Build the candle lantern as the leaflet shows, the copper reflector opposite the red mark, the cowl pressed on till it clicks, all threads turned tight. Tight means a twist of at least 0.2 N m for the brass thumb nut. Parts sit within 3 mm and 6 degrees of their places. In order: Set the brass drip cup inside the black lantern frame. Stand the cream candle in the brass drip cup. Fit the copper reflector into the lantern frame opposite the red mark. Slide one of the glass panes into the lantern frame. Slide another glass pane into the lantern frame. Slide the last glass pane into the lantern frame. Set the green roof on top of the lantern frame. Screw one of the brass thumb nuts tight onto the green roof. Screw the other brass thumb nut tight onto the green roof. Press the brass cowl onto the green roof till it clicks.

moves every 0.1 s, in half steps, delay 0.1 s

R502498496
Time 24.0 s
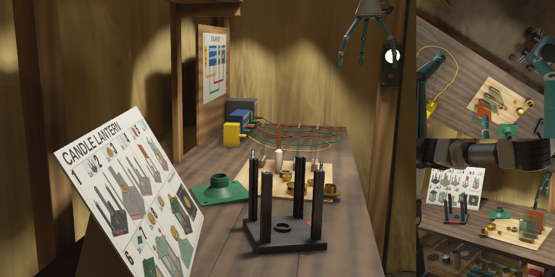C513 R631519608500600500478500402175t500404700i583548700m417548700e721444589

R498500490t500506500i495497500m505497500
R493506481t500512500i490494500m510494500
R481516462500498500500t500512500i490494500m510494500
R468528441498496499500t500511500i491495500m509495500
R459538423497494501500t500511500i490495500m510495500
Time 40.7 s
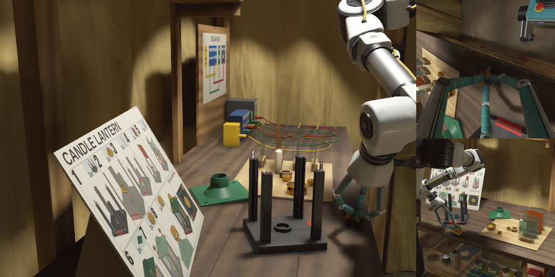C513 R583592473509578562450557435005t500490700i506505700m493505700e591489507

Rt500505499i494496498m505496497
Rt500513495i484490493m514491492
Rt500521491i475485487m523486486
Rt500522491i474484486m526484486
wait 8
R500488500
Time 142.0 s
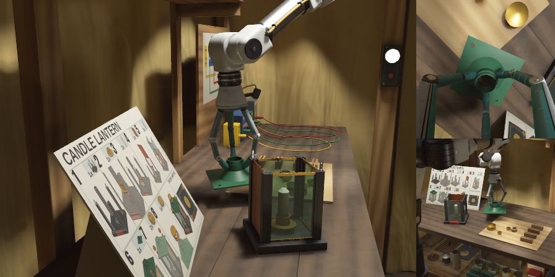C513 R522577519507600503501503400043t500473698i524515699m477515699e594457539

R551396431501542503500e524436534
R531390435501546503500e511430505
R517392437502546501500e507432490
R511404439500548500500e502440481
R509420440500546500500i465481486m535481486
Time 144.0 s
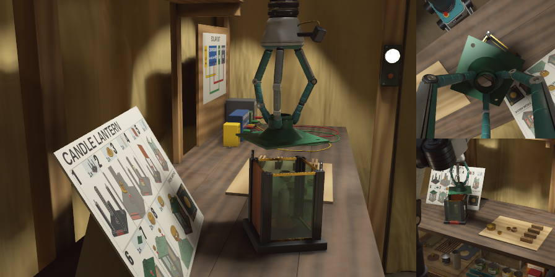C513 R540541468501600501402501480043t500473698i524516699m477515699e595423524

R510526465499526502500
R504524482
R503514493
hold
hold
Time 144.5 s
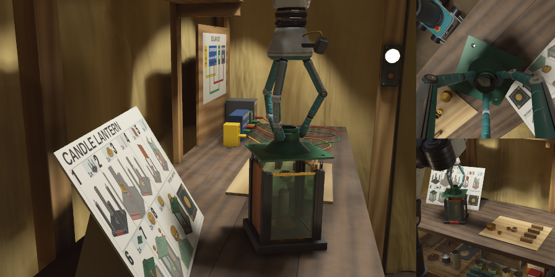C513 R541546461500600500400500499043t500473698i523516699m477515699e594424518

hold
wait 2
R501496498
R499498497
R498498499502502501500
hold
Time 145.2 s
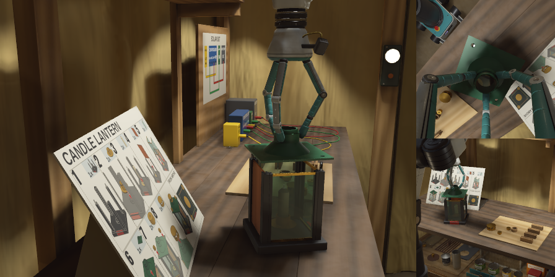C513 R541547461500600500400500499043t500473698i523516699m477515699e594424518

R501498498t500523493m536482485
R502496496500500500500
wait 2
R502498496
R504500497
R504504497
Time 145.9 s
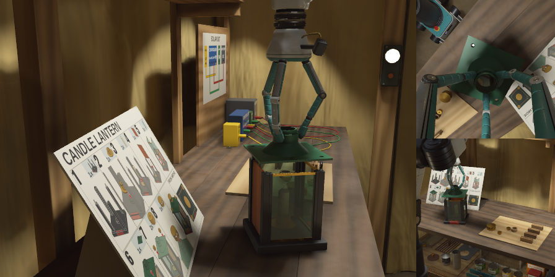C513 R541547461500600500400500499043t500473698i524516699m477515699e594425518

R504506497
R502508496
R501508498
R501508498
R501508498
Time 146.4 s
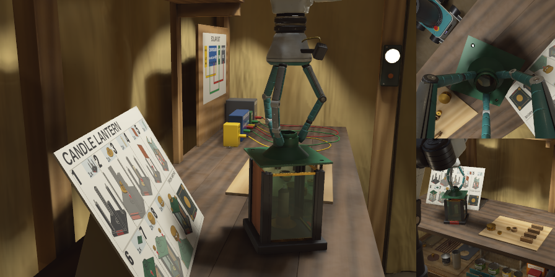C513 R541549461500600500400500499043t500473698i524516699m477515699e593426518

R504508497
R504508497
R504510497
R501510498t500520494i467484487m532483487
R501508498t500509498i485493496m515492496
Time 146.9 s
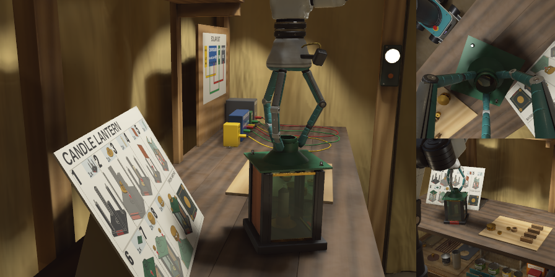C513 R541551461500600500400500499043t500473698i524516699m477515699e592427517

Rt500499500i500500501m500500501
Ri501500500m499501500
Rt500499500i501501500m499501500
Rt500498500i501501499m499501499
Rt500497500i503502500m497502500
Rt500492501i506503500m493503500
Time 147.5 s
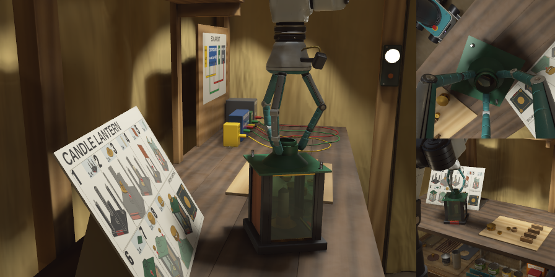C513 R541553461500600500400500499048t500470698i526517699m474516699e592428517

Rt500494501i506502500
Rt500496501m496501500
hold
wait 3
R502486496
R503470499
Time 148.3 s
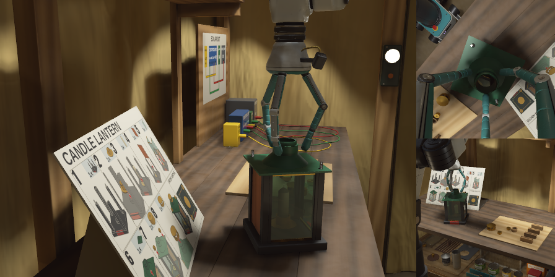C513 R541553461500600500400500499063t500463699i533520699m468519699e592428517

R505446504500494500500
R508432511500488500500t500503500i498498500m502498500
R515438525500476500500t500508500i494496500m507496500e520468536
R521456539500466500500t500512500i490494500m510494500e521476545
R526478548500458500500t500505500i491495500m504498500e519488553
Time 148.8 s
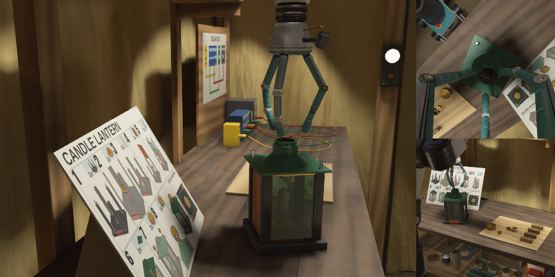C513 R542542463500600500400500493057t500466700i531518699m470517699e595423522

R524492551500454500500t500504500i496498500m504498500e518498555
R526502552501454498500t500503500i498499500m503498500
R526506552501454498500t500512497i489493497m514492496
R526510552500454500500t500502500i498499500m502499500
R526516552500454500500t500497501i502501501m497501501
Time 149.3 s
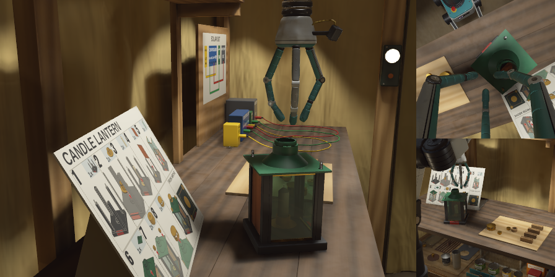C513 R547541474500600500408500460032t500478699i520512698m481511698e599421534

R527522550500454500500
R527526550502454501500e516514545
R527532550502454501500e516524550
R526534552500454500500e519542562
R526538552501454498500e520550565
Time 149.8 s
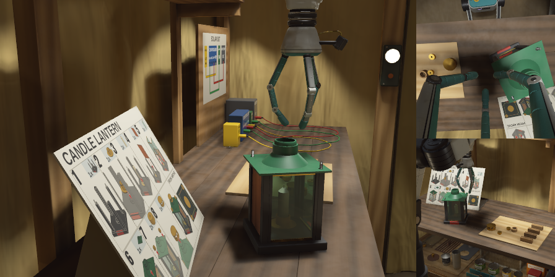C513 R552546486500600500427500431037t500475700i521512699m478512699e603424545

R525538554500454500500e524558567
R526538552502454501500e525558563
R527538550502456501500e529554560
R527538550500456500500e532558559
R526538552500454500500e533556556
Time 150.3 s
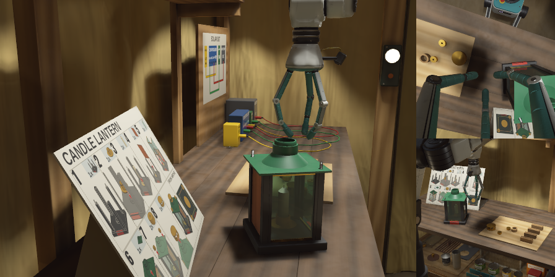C513 R557554499500600500456500410037t500475700i521512699m478512699e608435559

R526538552500454500500
R526538552500454500500e537546549
R527538550500454500500e539550548
R526538552502454501500e542546547
R526538552502454501500e545552546
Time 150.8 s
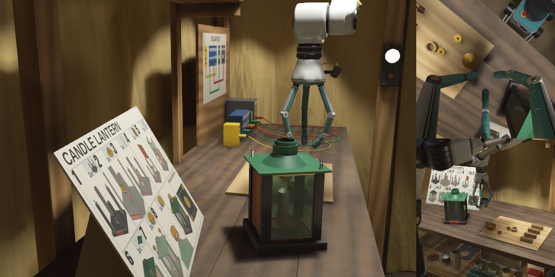C513 R563563510500600500489500401037t500475700i521512699m478512699e616446571

R526538552502456501500e543546540
R527538550500456500500e541538535
R526538552500454500500e542530533
R526538552500454500500e544538532
R524536551500454500500
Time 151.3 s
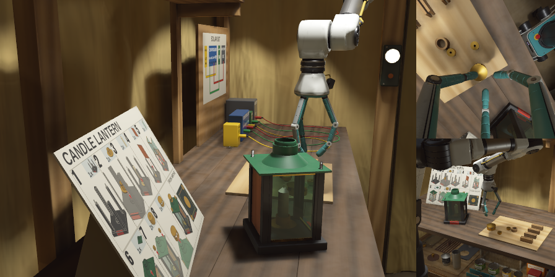C513 R568572522500600500523500403037t500475700i521512699m478512699e625455579

R526538552500454500500
R524538551502454501500e543536525
R527546550502456501500e546546524
R524550547502460501500
R518548533500470500500
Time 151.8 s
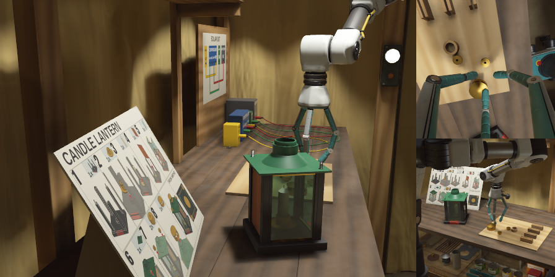C513 R573581534500600500555500417037t500475700i521512699m478512699e634462585

R509538518
R505522504
hold
hold
hold
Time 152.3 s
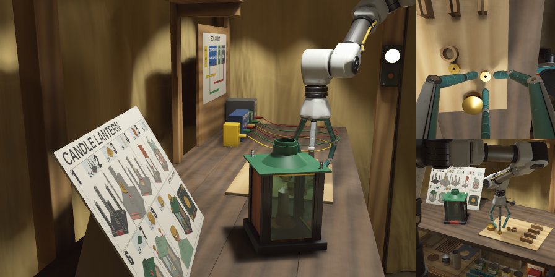C513 R575589539501600500566500425037t500475700i521512699m478512699e636466586

R501504498
R501512498499498502500
R502524496
R502532496t500503500i498499500m502499500
R502532496t500506500i496498500m504498500
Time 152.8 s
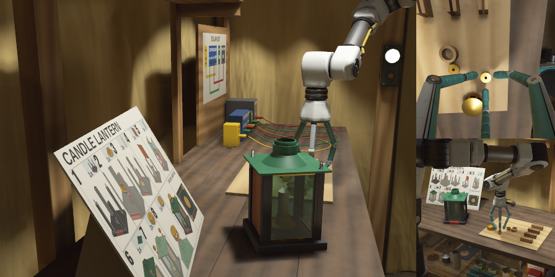C513 R575591539500600500566500425037t500475700i521512699m478512699e636468586

R500524496502500501500m504498500
Rt500506500i496498500m504498500
R502504496t500506500i496497500m504498500
Rt500506500i496497500m504498500
Rt500501500i500499500m504498500
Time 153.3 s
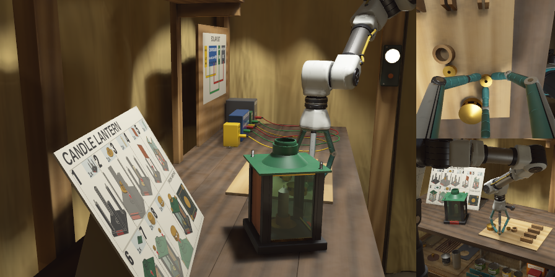C513 R575596539500600500566500425023t500484700i516510699m484509699e635471584

Rt500506498i494496498m506497498
Rt500511496i487493495m512493495
Rt500513495i484491494m514491494
Rt500510497i488493496m511493496
Rt500509497
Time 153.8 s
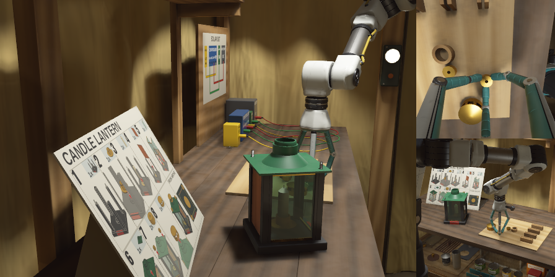C513 R575596539500600500566500425020t500486699i515509699m486509699e635471584

R501496498
R501486498
R501472494500498500500
R497454483500492500500
R495442469500482500500
R491438449500472500500
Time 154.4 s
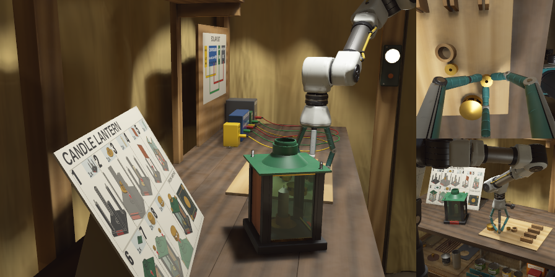C513 R575593538500600500568500426020t500486699i515509699m486509699e635469585

R488438432500464500500e468466484
R486442422501458498500e458466478
R483444419501456498500i487492495
R483446419501456498500
R485446420500456500500
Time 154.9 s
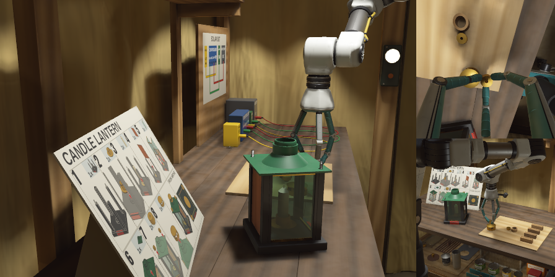C513 R572580525500600500585500447020t500486699i515509699m486509699e628462581

R485444420500456500500
R485444420500456500500
R483446419500456500500
R486446418500456500500
R483446419500456500500
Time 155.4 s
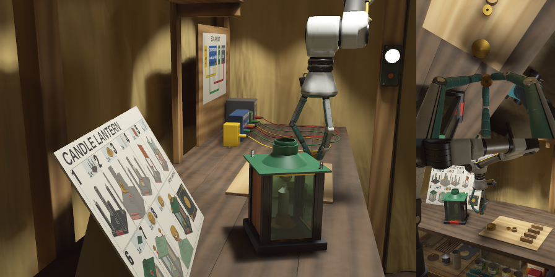C513 R569569508500600500597500477020t500486699i515509699m486509699e618457574

R485446420500456500500e457462455
R483446419500456500500
R485446420500456500500
R485450420500456500500
R485452420500456500500
